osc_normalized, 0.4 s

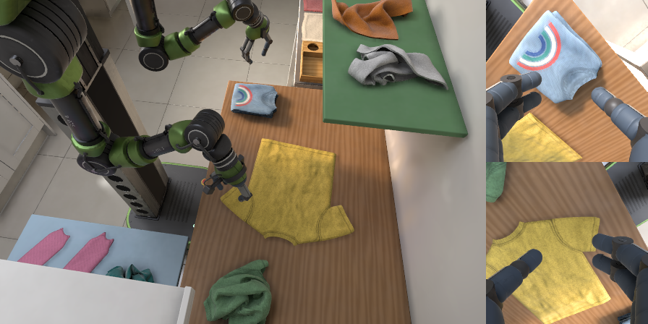R 398 -251 1024, 0 0 -100, -85 53 0, 51, tips 0 -34 145, 12 34 147, -12 34 147. L 400 331 1024, 0 0 -100, 77 64 0, 51, tips 0 34 145, 12 -34 147, -12 -34 147. Base. Camera 479 -593 1766, -7 51 -86, 99 14 0

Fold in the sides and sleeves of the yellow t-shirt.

[0.001, -0.001, -0.221, 0.000, 0.000, 0.000, 0.19, 0.000, 0.000, 0.000, 0.000, 0.000, 0.000, 0.000, 0.000, 0.000, 0.001, -0.001, -0.223, 0.000, 0.000, 0.000, 0.20, 0.000, 0.000, 0.000, 0.000, 0.000, 0.000, 0.000, 0.000, 0.000, 0.000, 0.000, 0.000]
